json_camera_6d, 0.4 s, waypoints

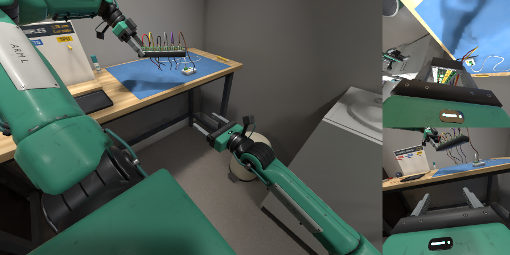R 52 -22 552, -65 -52 56, 76 -43 49, 84. L -206 -332 662, 60 60 53, -1 -65 76, 70. Camera 1209, 0 -75 -66
{"right": {"position": [0.052, -0.022, 0.552], "rotation": [0.016, -0.743, -0.669, 0.759, -0.426, 0.492], "gripper": 0.084}, "left": {"position": [-0.206, -0.332, 0.662], "rotation": [-0.797, 0.461, 0.389, -0.009, -0.655, 0.756], "gripper": 0.070}}

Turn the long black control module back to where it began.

{"right": {"position": [0.052, -0.021, 0.552], "rotation": [0.016, -0.743, -0.669, 0.759, -0.426, 0.492], "gripper": 0.084}, "left": {"position": [-0.305, -0.373, 0.720], "rotation": [-0.737, 0.654, 0.170, -0.379, -0.609, 0.697], "gripper": 0.060}}
